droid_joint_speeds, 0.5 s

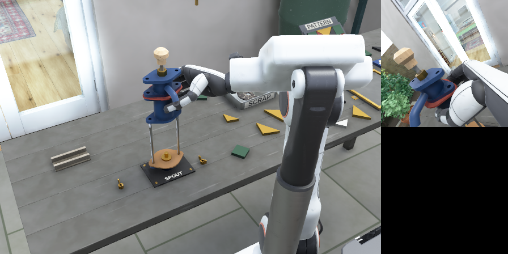R joints 25 1 120 58 85 -67, 566 72 276, -1 94 -35, 100 2 2, 50, tips 16 29 176, 29 99 178, 6 101 178, -18 99 173, -39 97 155. Torso joints 405. Base. Camera -330 465 944, 69 -37 -62, -48 -88 0

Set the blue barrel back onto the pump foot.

[0.00, 0.01, 0.01, -0.01, -0.01, -0.01, 0.74, 0.000, 0.000, 0.000, 0.000, 0.000, 0.000, 0.000, 0.000, 0.000, 0.000, 0.000, 0.000, 0.000, 0.000, 0.000, 0.000, 0.000, 0.000, 0.000]
